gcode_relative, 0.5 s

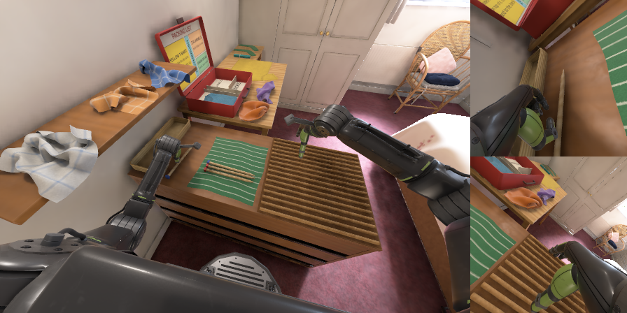R 580 -147 868, 0 0 -100, 100 0 0, 96, tips 15 -12 123, 21 106 124, 4 106 125, -13 107 122, -28 104 102. L 525 399 717, -5 19 -98, -90 -43 -3, 8, tips 18 -30 106, 18 -64 108, 7 -43 74, -10 -40 66, -22 -39 59. Base. Head 12 50. Camera 98 16 1316, 63 13 -77, 21 -98 0

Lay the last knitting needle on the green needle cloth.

T2 G91 G1 X-1.9 Y-5.1 Z-0.4 A-3.0 B-2.4 C17.5 S11.2
T2 M100 (thumb) 0.0 1.0 0.1
T2 M100 (index) -0.5 -2.0 0.1
